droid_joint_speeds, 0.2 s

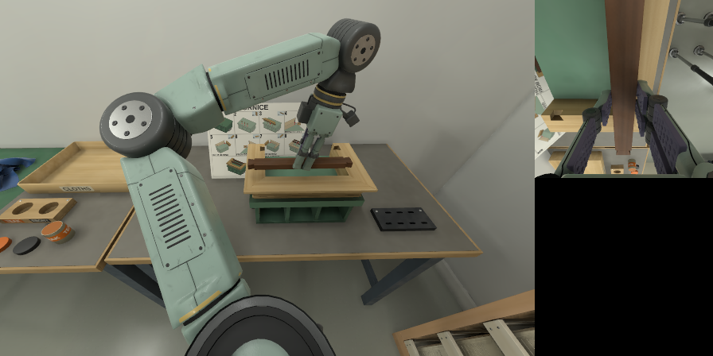R joints -34 115 69 104 63 115 16, 613 -128 1058, 0 21 -98, -100 6 1, 29. Torso joints 618. Base. Camera 238 -7 1352, 72 -6 -69, -8 -100 0

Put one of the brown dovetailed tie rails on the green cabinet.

[0.42, -0.01, 0.33, -0.83, 0.38, 0.07, 0.54, 1.00, 0.000, 0.000, 0.000, 0.00]
